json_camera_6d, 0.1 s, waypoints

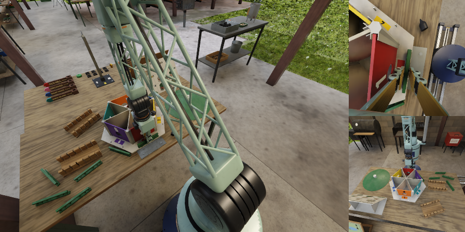R -179 150 905, -3 64 77, 60 62 -50, 20. Base. Camera 848, 0 -67 -74
{"arm": {"position": [-0.179, 0.150, 0.905], "rotation": [0.796, -0.452, 0.402, 0.605, 0.622, -0.498], "gripper": 0.020}, "base": [0.000, 0.000, 0.000]}

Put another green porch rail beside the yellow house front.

{"arm": {"position": [-0.179, 0.147, 0.902], "rotation": [0.796, -0.452, 0.403, 0.604, 0.628, -0.490], "gripper": 0.023}, "base": [0.000, 0.000, 0.000]}
